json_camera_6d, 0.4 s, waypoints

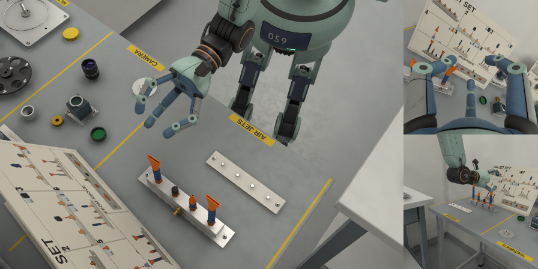R -93 -27 759, -62 75 -22, -78 -55 31, 60, tips 0 -38 147, 33 19 147, -33 19 147. Camera 842, 0 -49 -87
{"arm": {"position": [-0.093, -0.027, 0.759], "rotation": [-0.109, -0.362, -0.926, -0.778, -0.549, 0.307], "gripper": 0.060, "thumb": [0.000, -0.038, 0.147], "index": [0.033, 0.019, 0.147], "middle": [-0.033, 0.019, 0.147]}}

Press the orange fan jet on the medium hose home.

{"arm": {"position": [-0.058, -0.073, 0.764], "rotation": [-0.250, -0.178, -0.952, -0.774, -0.554, 0.307], "gripper": 0.060, "thumb": [0.000, -0.039, 0.146], "index": [0.033, 0.019, 0.147], "middle": [-0.033, 0.019, 0.146]}}
